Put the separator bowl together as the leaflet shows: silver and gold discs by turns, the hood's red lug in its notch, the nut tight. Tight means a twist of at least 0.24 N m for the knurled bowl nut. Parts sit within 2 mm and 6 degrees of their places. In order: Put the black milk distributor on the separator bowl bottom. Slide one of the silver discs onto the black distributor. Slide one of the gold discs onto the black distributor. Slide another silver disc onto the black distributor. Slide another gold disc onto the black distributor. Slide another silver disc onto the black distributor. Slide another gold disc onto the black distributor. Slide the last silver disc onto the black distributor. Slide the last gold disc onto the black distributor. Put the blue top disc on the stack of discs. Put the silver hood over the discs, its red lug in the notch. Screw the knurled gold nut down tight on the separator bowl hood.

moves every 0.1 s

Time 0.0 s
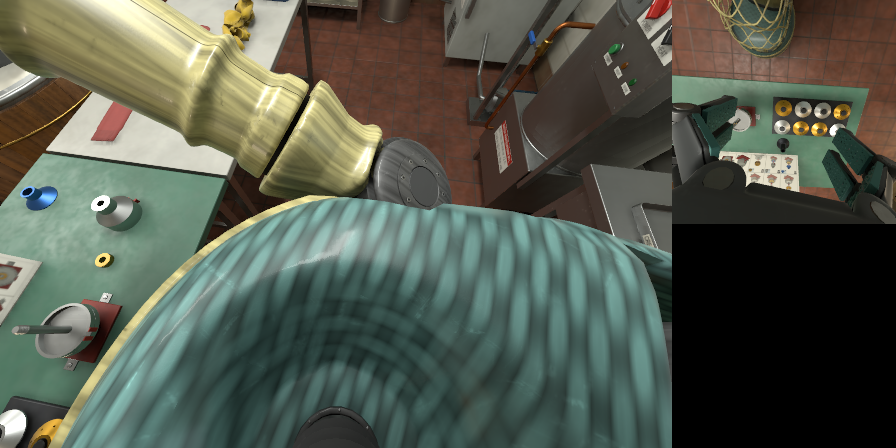C567 R375556194500600500462500408112e403503311 E432566

hold
E508498
E527492
E556484
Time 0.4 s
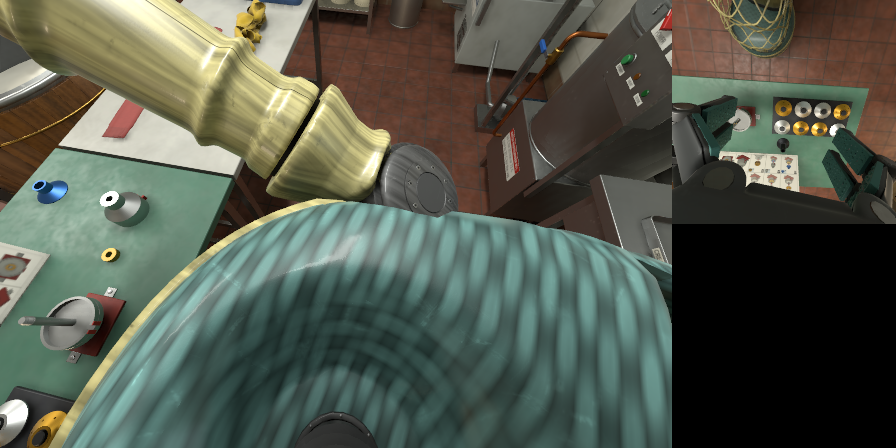C566 R373556201500600500456500410112e408503316 E436565

E587476
E615468
E637462
E652458
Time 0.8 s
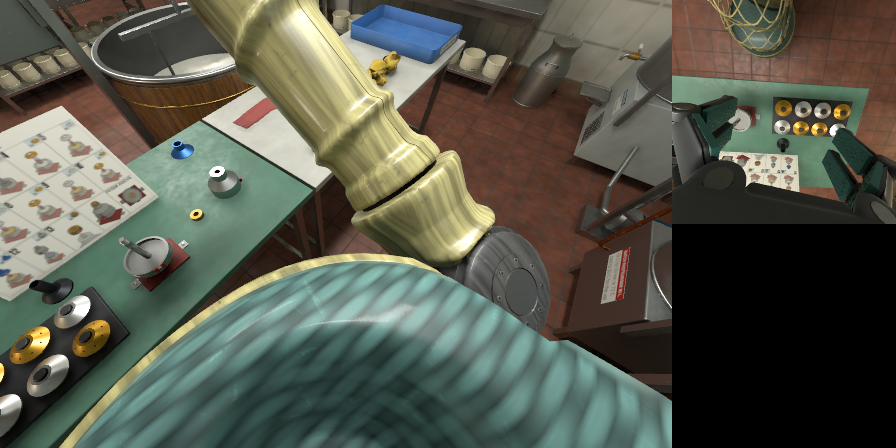C558 R374559262500600500418500443112e460506345 E465557

E658456
E654457
E641460
E621466
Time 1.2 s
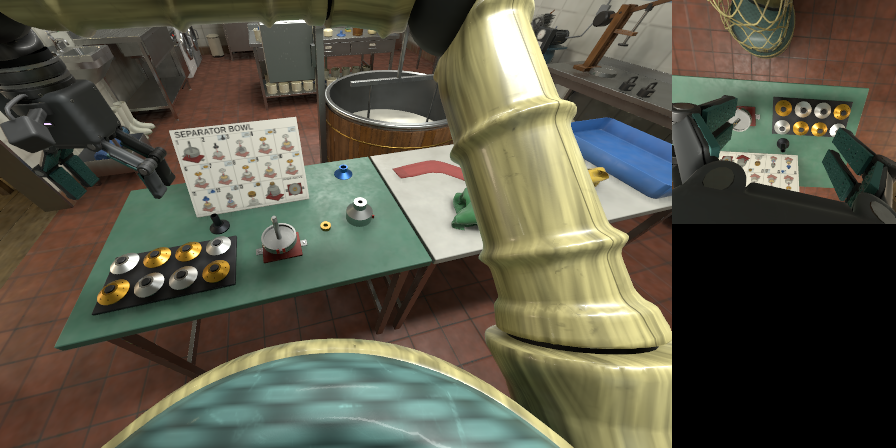C547 R419563327500600500400500505112e539510340 E503547

E593474
E560484
hold
hold
